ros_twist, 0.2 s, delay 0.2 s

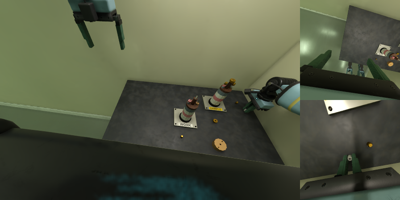R 544 -545 26, 0 0 -100, 100 0 0, 13. L 485 217 395, 0 0 -100, 0 -100 0, 110. Base. Camera 127 10 554, 61 8 -79, 13 -99 0

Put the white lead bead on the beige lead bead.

right_twist: {linear: {x: -0.045, y: 0.151, z: 0.185}, angular: {x: 0.00, y: 0.00, z: 0.00}}
right_gripper: {position: 0.000}
left_twist: {linear: {x: 0.000, y: 0.000, z: 0.000}, angular: {x: 0.00, y: 0.00, z: 0.00}}
left_gripper: {position: 0.110}
cmd_vel: {linear: {x: 0.000, y: 0.000}, angular: {z: 0.00}}
